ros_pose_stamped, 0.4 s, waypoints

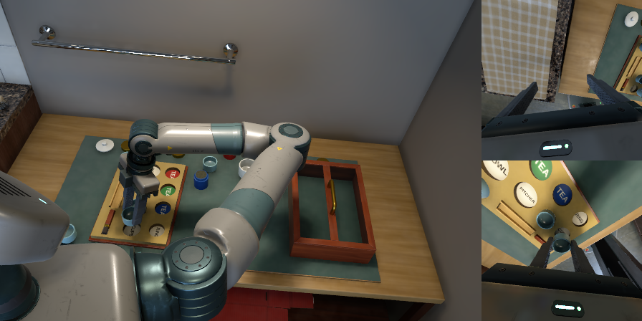R 452 -140 95, -9 23 -97, -93 -36 0, 46. L 648 275 280, 0 0 -100, 0 -100 0, 128. Base. Camera -227 -185 1015, 64 -24 -73, -27 -96 8
right_pose: {position: {x: 0.4524, y: -0.1403, z: 0.0945}, orientation: {x: -0.817, y: 0.562, z: 0.106, w: 0.071}}
right_gripper: {position: 0.0456}
left_pose: {position: {x: 0.6482, y: 0.2751, z: 0.2799}, orientation: {x: -1.000, y: 0.000, z: 0.001, w: 0.001}}
left_gripper: {position: 0.1280}
base: {forward: 0.0000, left: 0.0000, turn_left: 0.000}

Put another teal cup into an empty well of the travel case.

right_pose: {position: {x: 0.4480, y: -0.1333, z: 0.0730}, orientation: {x: -0.824, y: 0.552, z: 0.108, w: 0.069}}
right_gripper: {position: 0.0356}
left_pose: {position: {x: 0.6480, y: 0.2749, z: 0.2800}, orientation: {x: -1.000, y: 0.000, z: 0.001, w: 0.000}}
